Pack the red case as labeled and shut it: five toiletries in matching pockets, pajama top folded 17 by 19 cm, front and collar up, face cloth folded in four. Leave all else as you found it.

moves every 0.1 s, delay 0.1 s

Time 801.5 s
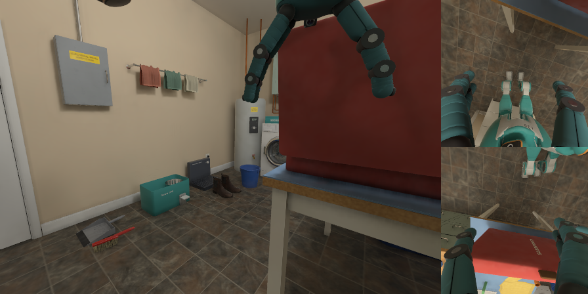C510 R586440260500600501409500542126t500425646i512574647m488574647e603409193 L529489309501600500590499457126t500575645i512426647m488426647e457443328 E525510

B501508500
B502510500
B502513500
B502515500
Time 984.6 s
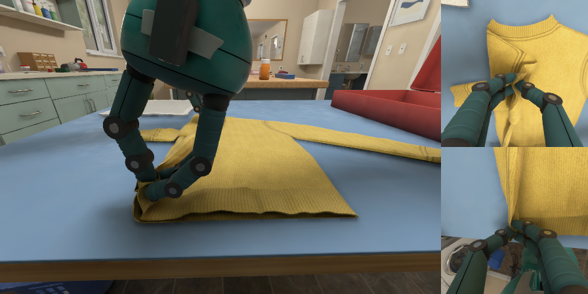C524 R485521287467595500594532490000t500492646i512503647m488504647e576460306 L494518350500600501600500495000t500509645i512495647m488495647e433460307 E500524

R494497501501499494500 L490489499499498500500
R494497500501499493500 L490489499499498500500
R494498500500499494500 L490489500500498500500
R494498501500499494500e482490501 L490489500500498500500
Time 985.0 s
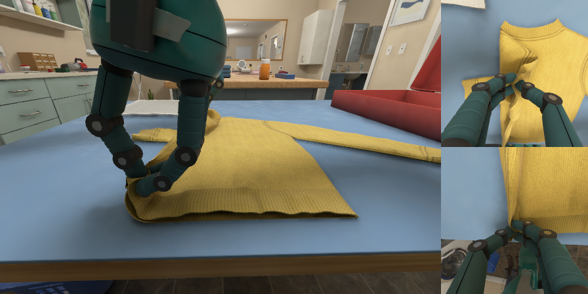C524 R483520287476597500597524492000t500492646i512503647m488504647e569457307 L489513350500600500600500497000t500509645i512495647m488495647e429457307 E500524

R494498500500499494500 L490490499500498500500
R494498500501499494500 L489491499500498500500
R494499500500499495500 L488492499500498500500
R494499501500499496500 L488492500500498500500
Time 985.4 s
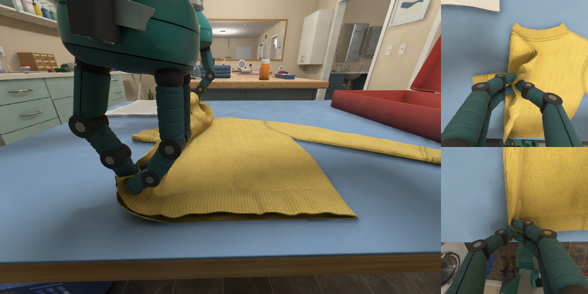C524 R481519287484599500599516493000t500492646i512503647m488504647e563454307 L485510350500600500600500500000t500509645i512495647m488495647e426456306 E500524

R494500501500499496500 L488493500499498500500
R494500500500499495500 L487493500
R493500500500500495500 L486494500500498500500
R494500500501499495500 L486494500
